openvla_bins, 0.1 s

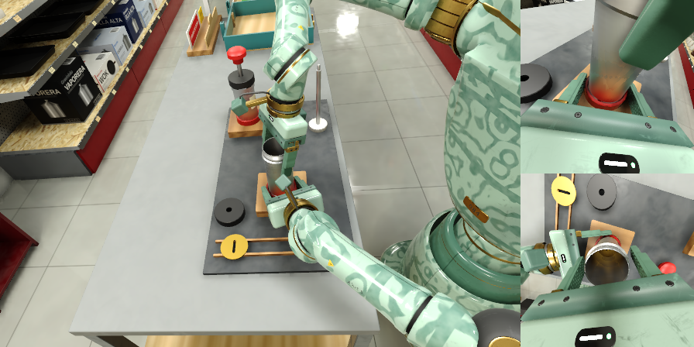R 34 -34 678, -7 71 70, -42 -65 63, 80. L 50 31 749, -22 -39 89, 95 -30 11, 71. Base. Camera 1383, -12 -67 -73

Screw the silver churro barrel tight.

128 128 128 131 134 122 184 128 128 128 128 128 128 137 128 128 128
